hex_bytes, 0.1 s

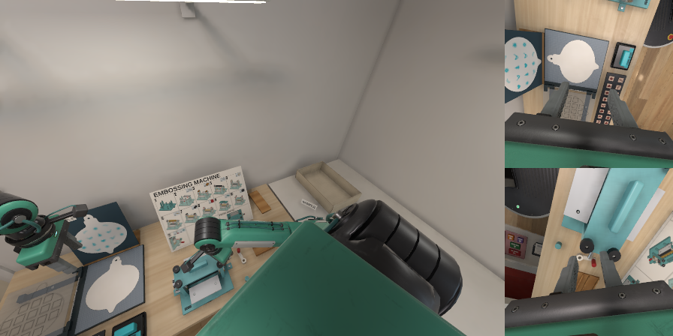R -117 674 270, 3 100 8, -85 -2 53, 33. L -495 511 208, 0 100 0, 43 0 -90, 59. Base. Camera 844, 0 66 75, 100 0 0

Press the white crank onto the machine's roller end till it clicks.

7BD7DB8127DF790747B23800800800800800800759800800800
